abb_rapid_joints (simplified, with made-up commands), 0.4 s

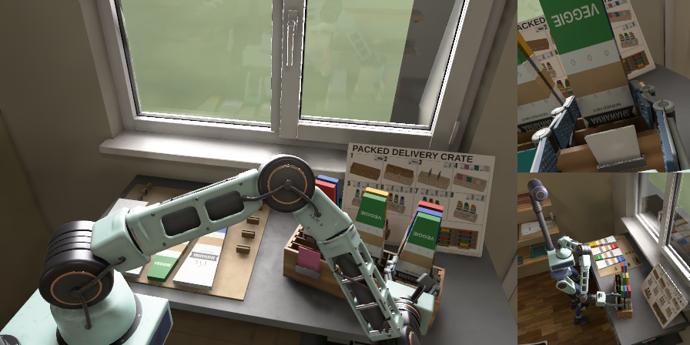R joints 61 68 -32 88 122 87 38, 350 -603 153, 93 -25 -25, -26 -96 0, 75. Torso joints 382. Base. Camera -342 -384 846, 82 18 -55, 21 -98 -1
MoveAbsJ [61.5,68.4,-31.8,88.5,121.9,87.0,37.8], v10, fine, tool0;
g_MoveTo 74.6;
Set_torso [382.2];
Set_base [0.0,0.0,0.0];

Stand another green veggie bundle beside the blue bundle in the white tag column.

MoveAbsJ [61.5,68.7,-31.7,88.5,122.0,86.8,37.4], v20, fine, tool0;
g_MoveTo 71.4;
Set_base [0.0,0.1,0.0];
